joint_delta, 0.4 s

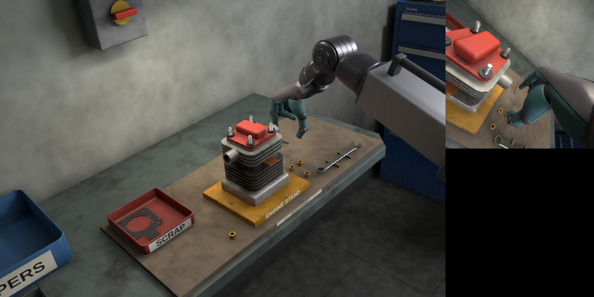R joints -6 108 174 5 -71 -8, 775 108 139, 2 0 -100, 97 24 2, 33, tips 15 13 122, 16 84 123, 6 36 87, -9 31 79, -18 32 70. Torso joints 494. Base. Camera 30 644 658, 77 -37 -52, -49 -86 -11

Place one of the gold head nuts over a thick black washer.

R510430478508575483487t500508500i500487500m500500500r500500499l500500500 B500500500
